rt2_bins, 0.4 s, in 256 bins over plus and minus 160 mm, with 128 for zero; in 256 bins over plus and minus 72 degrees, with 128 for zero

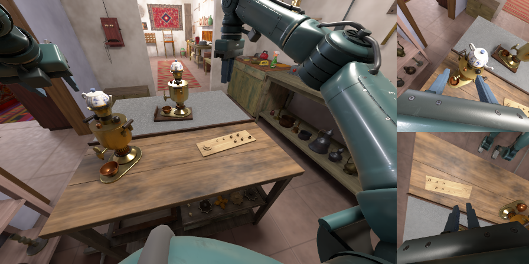R 582 -241 405, -1 0 -100, -57 82 1, 17. L 544 262 424, 63 22 -75, 33 -94 0, 60. Base. Head -14 38. Camera 113 -21 552, 76 -19 -62, -24 -97 0

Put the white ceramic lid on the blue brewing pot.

1 128 128 128 128 128 128 216 128 128 128 128 128 128 115 128 128 128 128 128
